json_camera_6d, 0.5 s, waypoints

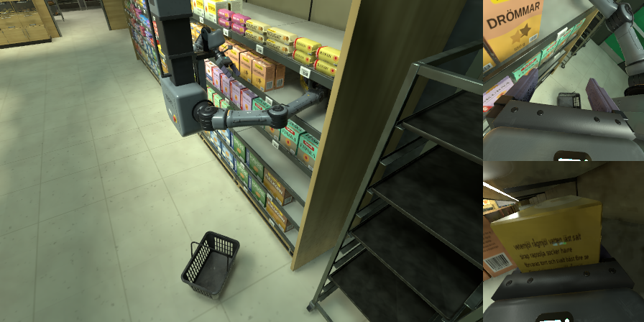R 434 -524 1579, -7 -65 76, 100 -5 4, 74. L -48 -534 1577, 60 80 -3, -51 35 -79, 94. Base. Camera 2005, -1 -76 -65
{"right": {"position": [0.434, -0.524, 1.579], "rotation": [-0.012, -0.762, -0.648, 0.998, -0.053, 0.044], "gripper": 0.074}, "left": {"position": [-0.048, -0.534, 1.577], "rotation": [0.618, -0.488, -0.616, -0.505, 0.354, -0.787], "gripper": 0.094}, "base": [0.000, 0.000, 0.000]}

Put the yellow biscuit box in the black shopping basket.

{"right": {"position": [0.408, -0.508, 1.518], "rotation": [-0.007, -0.760, -0.649, 0.998, -0.041, 0.037], "gripper": 0.068}, "left": {"position": [-0.048, -0.534, 1.577], "rotation": [0.618, -0.487, -0.617, -0.505, 0.355, -0.787], "gripper": 0.094}, "base": [0.000, 0.000, 0.000]}
